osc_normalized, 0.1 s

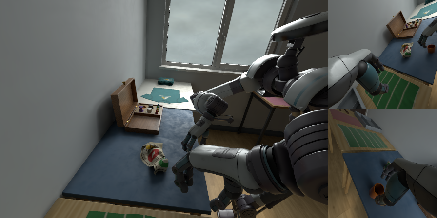R 471 84 873, 0 1 -100, 83 57 0, 66, tips 21 15 153, 30 101 155, 5 101 154. L 535 491 1081, 7 -5 -100, -82 57 -8, 50, tips 21 -23 153, 30 -93 154, 6 -93 154. Base. Camera 626 728 1401, 4 -90 -44, -99 -8 7

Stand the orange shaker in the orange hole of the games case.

[0.000, 0.001, -0.028, 0.000, 0.000, 0.000, -0.10, 0.000, 0.000, 0.000, 0.000, 0.000, 0.000, 0.000, 0.000, 0.000, 0.000, 0.000, 0.000, 0.000, 0.000, 0.000, 0.17, 0.000, 0.000, 0.000, 0.000, 0.000, 0.000, 0.000, 0.000, 0.000, 0.000, 0.000, 0.000]
